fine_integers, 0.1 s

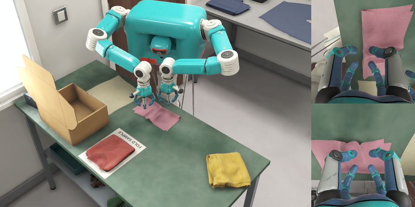R 426 18 77, 1 0 -100, -93 -37 0, 36, tips 0 -25 123, 25 0 123, 0 25 123, -25 0 123. L 364 125 78, 1 -1 -100, 94 35 1, 37, tips 0 25 123, 25 0 123, 0 -25 123, -25 0 124. Base. Camera 1713 574 1257, -71 -27 -64, -34 94 -3
42650,1847,7688,-25947,17655,-61,3641,0,-2508,12298,2536,0,12301,0,2473,12320,-2522,0,12315,36417,12466,7847,17794,25772,10,3662,0,2516,12349,2486,0,12337,0,-2485,12335,-2545,0,12363,0,0,0

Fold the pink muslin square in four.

39711,576,8847,-25968,17681,-18,3664,0,-2492,12294,2583,0,12320,0,2434,12317,-2494,0,12308,37453,14495,9108,17794,25784,12,3615,0,2578,12370,2475,0,12342,0,-2450,12357,-2534,0,12367,14,-1,1
